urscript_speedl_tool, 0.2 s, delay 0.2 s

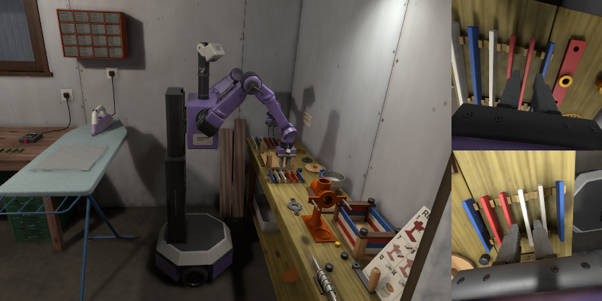R 343 692 1477, 0 100 0, -100 0 -9, 24. L 357 692 2044, 0 100 0, 100 0 9, 24. Base. Camera 760, 1 38 93, 100 -4 0

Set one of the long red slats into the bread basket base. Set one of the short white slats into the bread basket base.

speedl(in_tool([0.003, 0.004, 0.091, 0.00, 0.00, 0.00]), a=5) # right
rq_move(191) # right
speedl(in_tool([0.003, -0.004, 0.092, 0.00, 0.00, 0.04]), a=5) # left
rq_move(191) # left
set_base([0.000, 0.000, 0.00])
